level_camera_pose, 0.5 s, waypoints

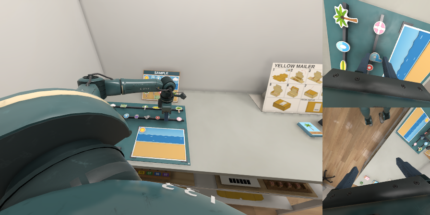R 328 44 124, 0 100 0, -71 0 71, 110. L 29 503 481, 1 100 0, -6 0 -100, 37. Base. Head 45 42. Camera 548, 0 67 74, 100 0 0
R582511281500600500429500571110 L507626370501600500494500400037 B500500500 E500500

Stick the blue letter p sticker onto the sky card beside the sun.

L488628356501600499492499400034
